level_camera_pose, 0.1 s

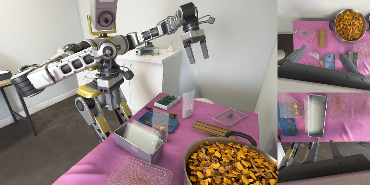R -107 300 543, 0 100 0, -36 0 -93, 40. L 266 172 709, 28 92 -29, -74 0 -68, 110. Base. Camera 520, -1 42 91, 100 4 0
R473575386500600500464500407040 L566543427528592471426500432110 B500500500

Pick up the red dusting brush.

L567543427528591470426500432110 B505500463
